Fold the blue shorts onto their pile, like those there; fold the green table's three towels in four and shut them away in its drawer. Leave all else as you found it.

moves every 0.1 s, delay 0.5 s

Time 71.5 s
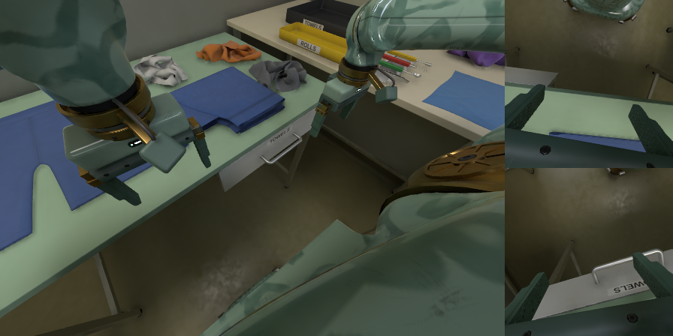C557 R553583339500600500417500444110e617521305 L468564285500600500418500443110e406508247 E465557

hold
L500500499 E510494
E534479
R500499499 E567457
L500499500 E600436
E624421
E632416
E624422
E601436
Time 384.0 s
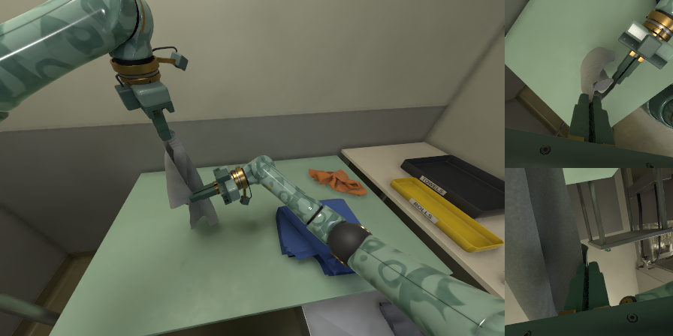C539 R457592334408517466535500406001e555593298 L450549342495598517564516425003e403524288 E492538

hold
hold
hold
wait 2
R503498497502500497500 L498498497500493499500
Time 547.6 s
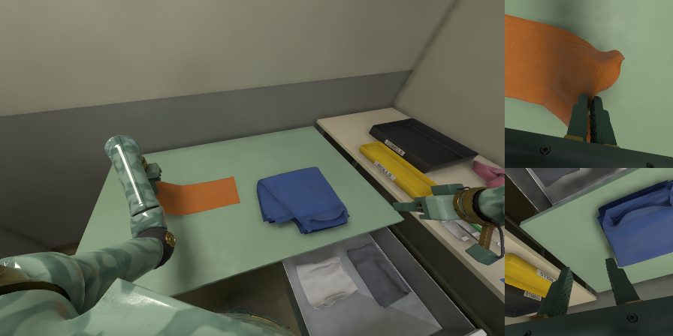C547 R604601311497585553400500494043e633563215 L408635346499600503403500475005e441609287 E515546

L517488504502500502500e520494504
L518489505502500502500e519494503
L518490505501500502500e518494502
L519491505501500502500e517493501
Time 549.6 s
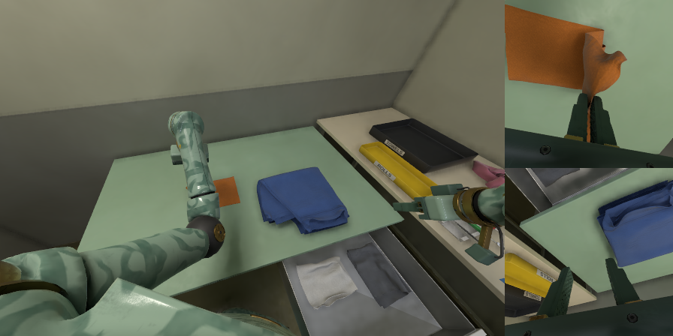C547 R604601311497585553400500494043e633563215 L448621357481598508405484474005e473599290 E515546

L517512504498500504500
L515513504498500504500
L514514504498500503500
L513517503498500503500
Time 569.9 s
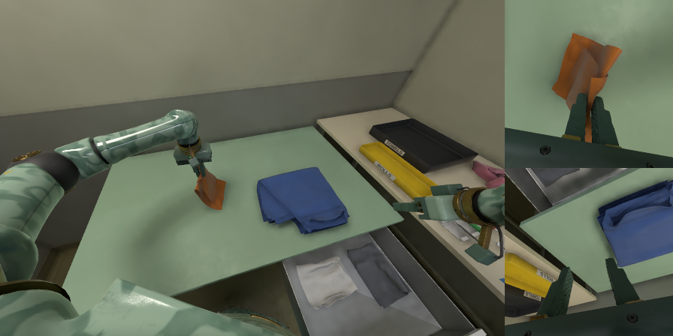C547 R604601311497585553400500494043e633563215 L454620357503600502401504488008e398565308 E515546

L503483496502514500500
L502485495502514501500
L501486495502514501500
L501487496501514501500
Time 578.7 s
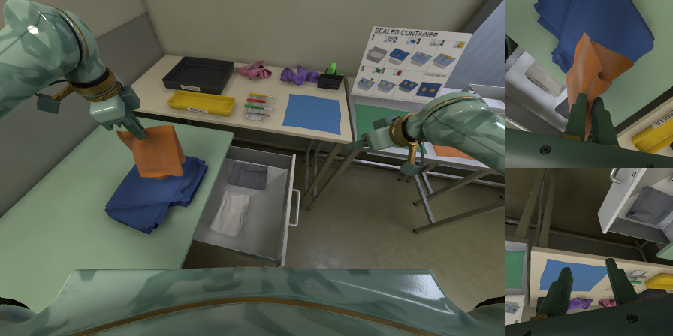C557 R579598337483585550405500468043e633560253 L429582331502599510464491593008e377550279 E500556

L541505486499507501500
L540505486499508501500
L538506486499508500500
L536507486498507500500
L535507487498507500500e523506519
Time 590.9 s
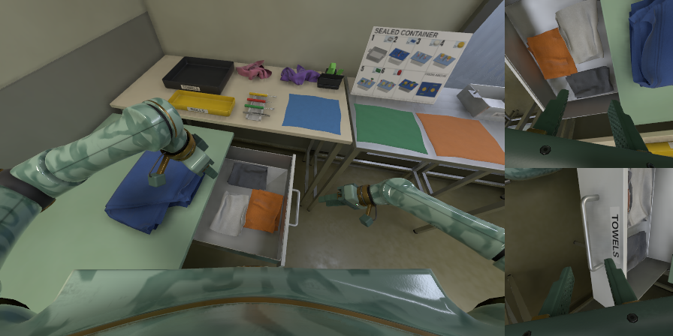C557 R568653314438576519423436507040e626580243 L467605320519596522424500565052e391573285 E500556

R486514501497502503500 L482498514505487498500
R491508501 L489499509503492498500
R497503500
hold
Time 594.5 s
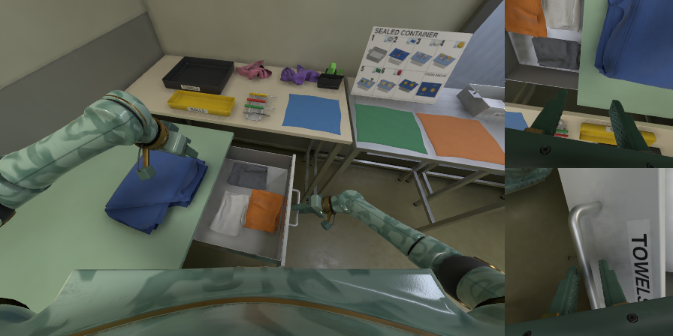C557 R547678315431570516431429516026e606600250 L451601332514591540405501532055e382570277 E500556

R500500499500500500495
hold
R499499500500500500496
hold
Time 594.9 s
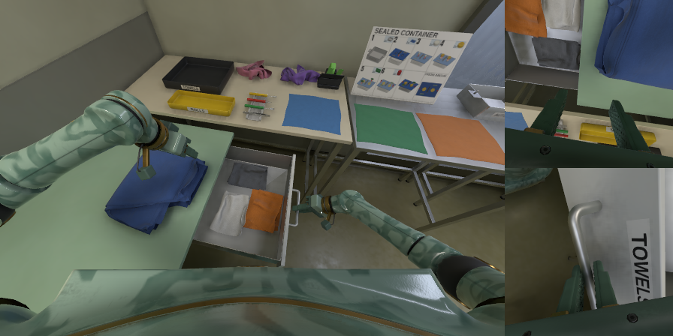C557 R547678316431571515431429516013e606600250 L451601332514591540405501532055e382570277 E500556

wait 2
R489499502
R478499504
R471499506
R472499505501500501500
R473499505
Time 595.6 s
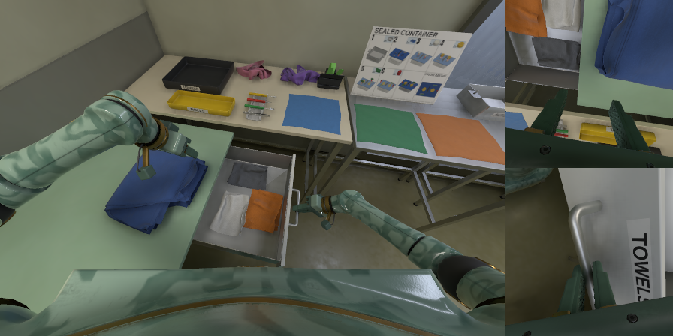C557 R547678316431571515431429516011e606600250 L451601332514591540405501532055e382570277 E500556

R473499505
R472499505
R472499505
R472499505
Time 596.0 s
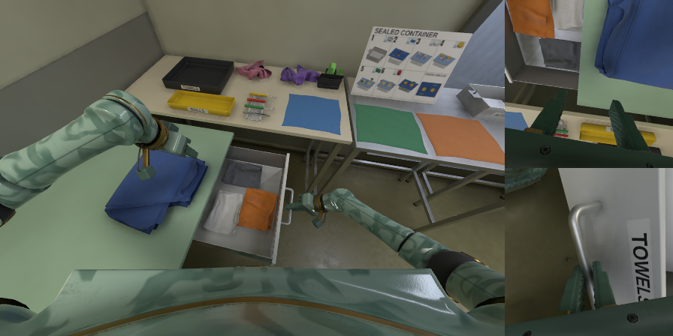C557 R539678318431571515431430516011e603602252 L451601332514591540405501532055e382570277 E500556

R473499505
R473499505
R472499505
R472499505
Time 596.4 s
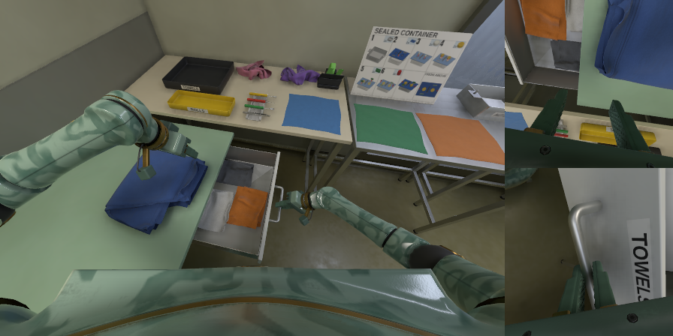C557 R526678320431571516431429516011e595605256 L451601332514591540405501532055e382570277 E500556

R473499505501500500500
R472499505
R471499505
R469499506
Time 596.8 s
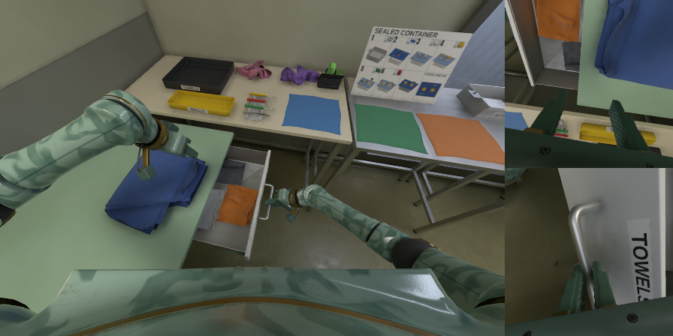C557 R515678323431571516431429516011e588607260 L451601332514591540405501532055e382570277 E500556

R467499506
R467499506
R467499506
R469499506
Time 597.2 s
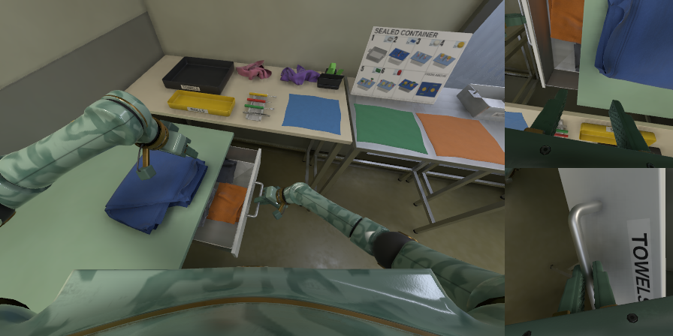C557 R505678325431571516431429516011e581608263 L451601332514591540405501532055e382570277 E500556

R470499505
R473499505
R475499504
R479498503
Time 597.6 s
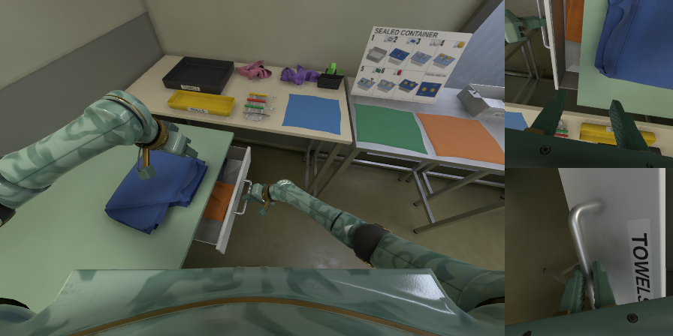C557 R490678329431571516431429516011e567608269 L451601332514591540405501532055e382570277 E500556

R484498502
R487498501
R489498501 L500499499
R491498501
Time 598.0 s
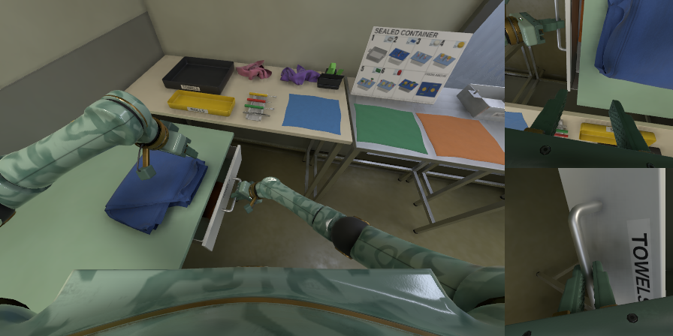C557 R478678332431571516431429516011e556606273 L451601332514591540405501532055e382570277 E500556

R492498500
R493498500
R494498500
R496498499
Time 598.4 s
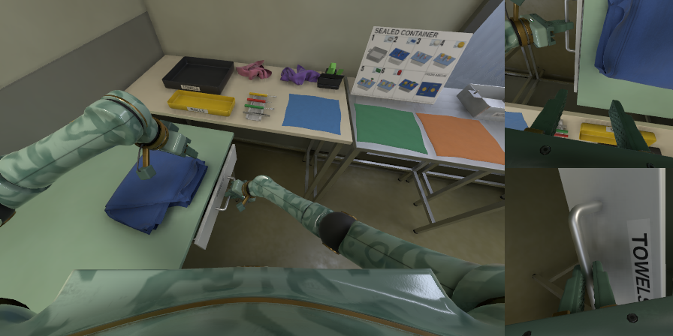C557 R473678333431571516431429516011e550604274 L451601332514591540405501532055e382570276 E500556

R498498499
hold
R498498499
hold
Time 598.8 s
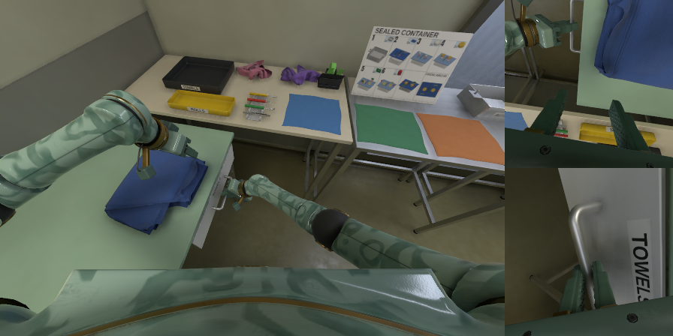C557 R470678333431571516431429516011e547603275 L451601332514591540405501532055e382570276 E500556

hold
R497498499
R496498499
R495497500
R494497500
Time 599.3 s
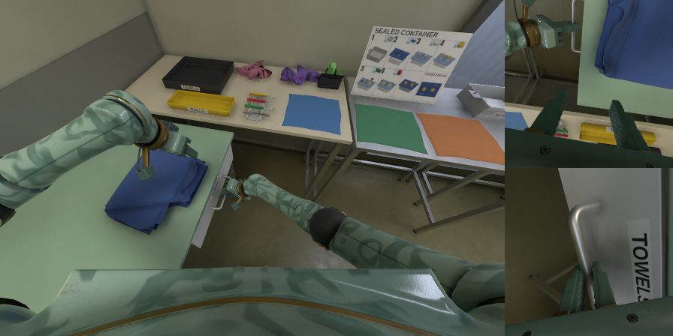C557 R469678334431571516431429516011e545602276 L451601332514591540405501532055e382570276 E500556

hold
hold
R494497500501500501510
hold
R494497500501500501515
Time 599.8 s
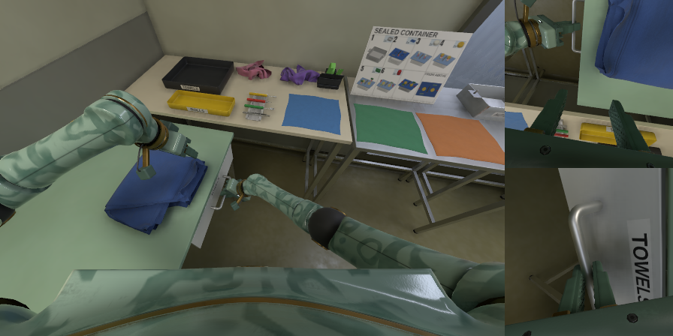C557 R468678334431571516431430516011e544602276 L451601332514591540405501532055e382570277 E500556

hold
R501500500500500500513
hold
R501499500
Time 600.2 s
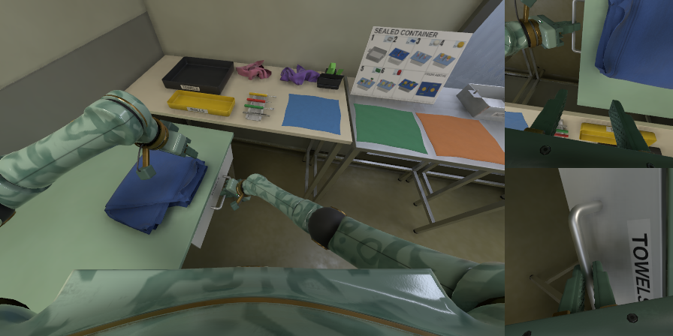C557 R467678334431571516431429516022e543602276 L451601332514591540405501532055e382570277 E500556

R507493498
R513488497
R510490497
hold
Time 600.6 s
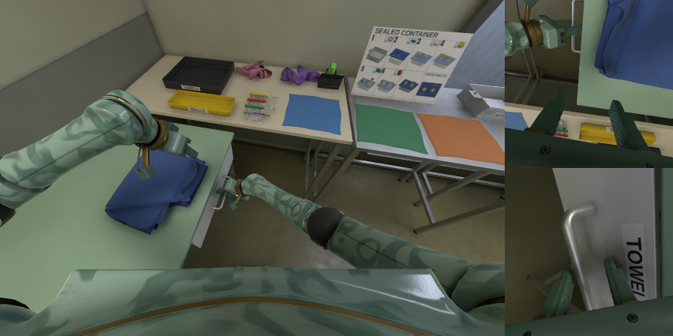C557 R467678334431571516431429516040e543602276 L451601332514591540405501532055e382570277 E500556

hold
R500500499
hold
hold
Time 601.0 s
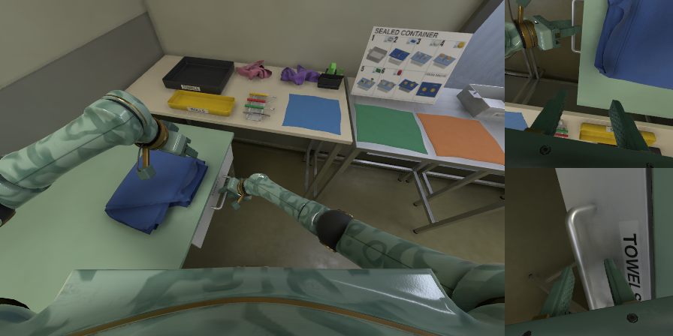C557 R470674333431571517431429516040e551604275 L451601332514591540405501532055e382570277 E500556

R510490498500500500505 L505497498500500500505
R521480495500500500510 L510496497500500500510
R528476494e543503495 L513495497
R528476494500500500505 L513495497500500501505e509503509
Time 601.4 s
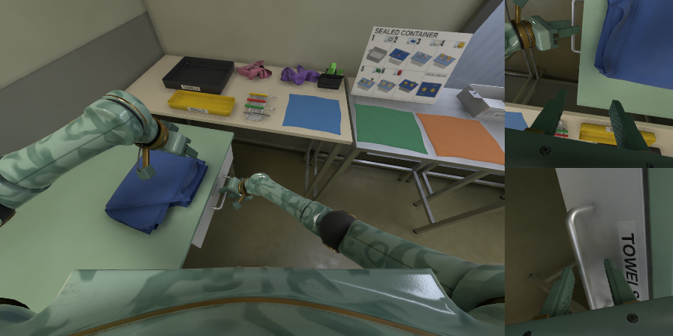C557 R471674333431571516431429516040e551604275 L451601332514591540405501532055e382570277 E500556

R528475494 L511495497
R528476494500499500503 L510495497
R528476495502497497500 L510495497501498499500
R529475495505496493503 L510496498501497499500
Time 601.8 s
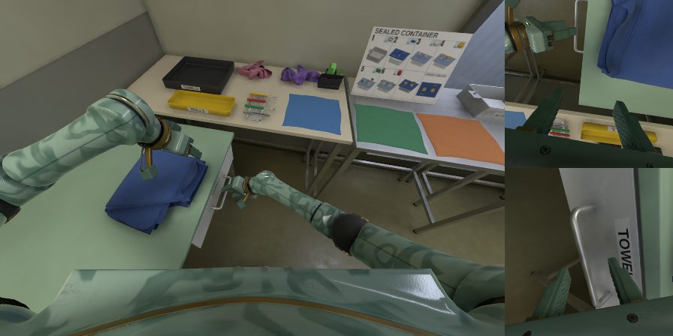C557 R476669332431571517431429516050e559606273 L454600331514591540405501532065e383570278 E500556

R530474496507495491500 L510497498501497500500
R531474496507495490503 L510496498502497500503
R531474497507495490500 L510496498502497500500
R532474498507495490504 L509496498501497500500
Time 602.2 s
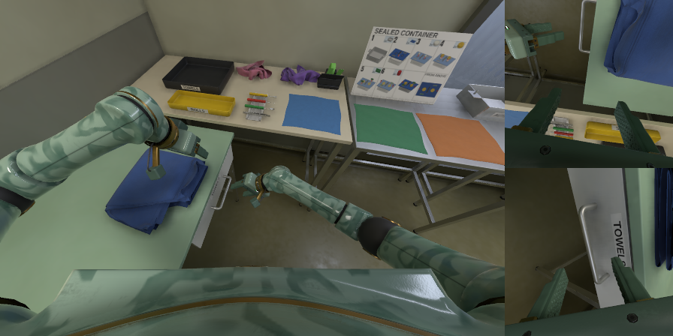C557 R488659329432571517430430515058e575605271 L459598330513591540405500531070e387570282 E500556

R533474499507495490500 L509496498501497500500
R533473500507494491503 L509497498502497500503
R534473500507494490500 L509497498502497500500
R535473501507495490503 L509496498501497500500
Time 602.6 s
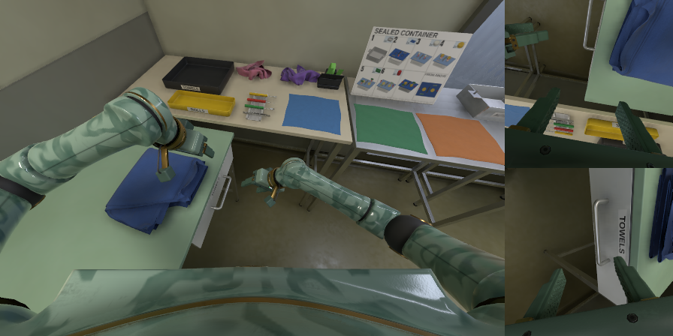C557 R502647327442579520420440502064e591600271 L463596330512590543403500526073e391570286 E500556

R535473501507495490500 L509496499501497499500
R536472502507495490503 L508497499502497499500
R536472502507495490500 L507497499502497500500
R537471503507495490503 L508497499502497500504
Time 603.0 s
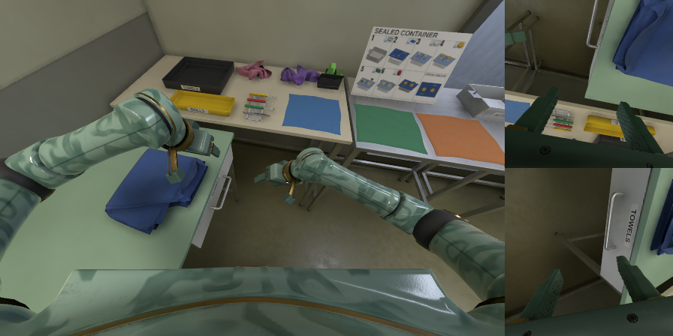C557 R515637327450583524413451491071e599594272 L467595329510589545403500522076e393569289 E500556

R538471503507495490500 L508497499501497500500
R536473503506495491500 L507498499501498500500
R523483502504497494500 L504499500501499500500
R508493501 L501499500
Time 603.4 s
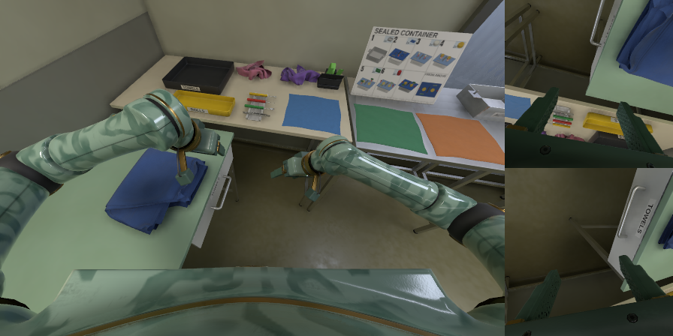C557 R530625327461587530408466481077e610585272 L470594328509588547402500518076e397569292 E500556

hold
hold
hold
hold
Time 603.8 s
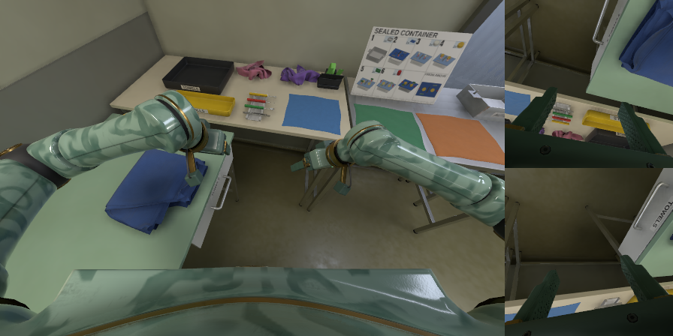C557 R545613328471589536406481471080e621573269 L473593328507587549401500514080e400567295 E500556

hold
hold
hold
hold
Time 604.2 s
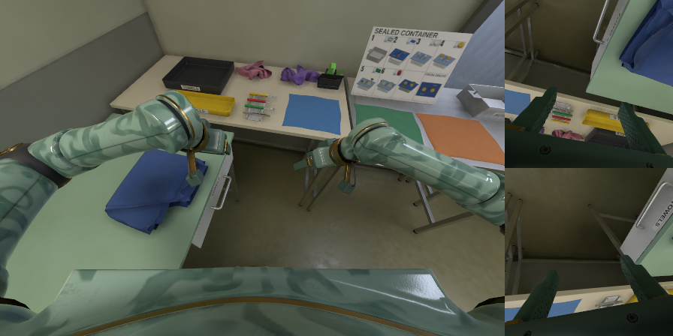C557 R545613328471589536406481471080e621573269 L473593328507587549401500514080e401567295 E500556

hold
hold
hold
hold
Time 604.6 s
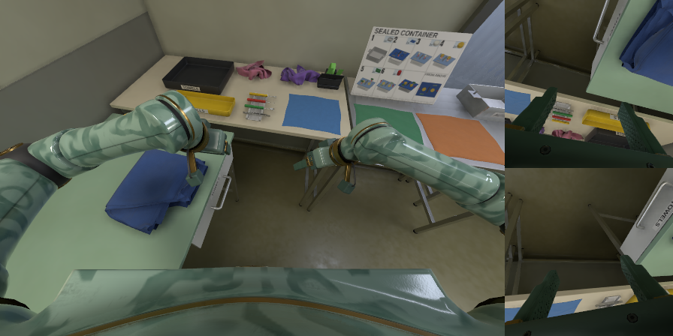C557 R545613328471589536406481471080e621573269 L473593328507587549401500514080e401567295 E500556

hold
hold
hold
hold
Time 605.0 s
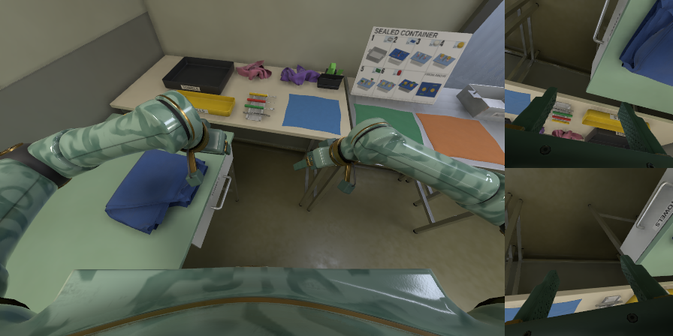C557 R545613328471589536406481471080e621573269 L473593328507587549401500514080e401567295 E500556

done
